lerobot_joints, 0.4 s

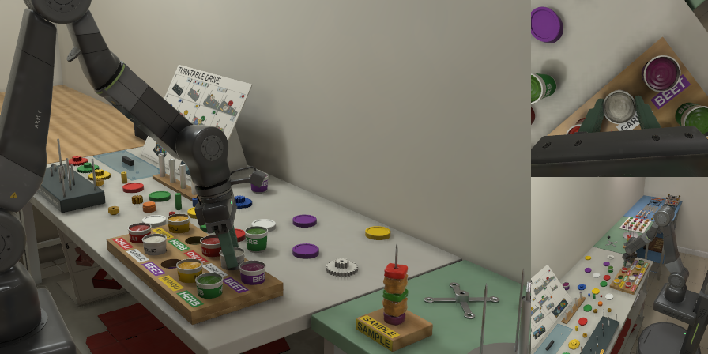R joints 0 29 107 -11 34 38, 488 -84 50, 18 -10 -98, -48 -87 0, 47. Torso joints 433. Base. Camera -24 -1276 629, 42 85 -31, 89 -45 -2
{"j1.pos": -0.4, "j2.pos": 28.8, "j3.pos": 107.3, "j4.pos": -10.8, "j5.pos": 33.7, "j6.pos": 37.8, "grip.pos": 43, "t1.pos": 433.4, "forward.pos": 0.0, "left.pos": 0.0, "turn_left.pos": 0.0}

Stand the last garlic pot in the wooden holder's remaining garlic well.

{"j1.pos": -0.3, "j2.pos": 28.9, "j3.pos": 107.4, "j4.pos": -10.8, "j5.pos": 33.6, "j6.pos": 37.7, "grip.pos": 62, "t1.pos": 433.4, "forward.pos": 0.0, "left.pos": 0.0, "turn_left.pos": 0.0}
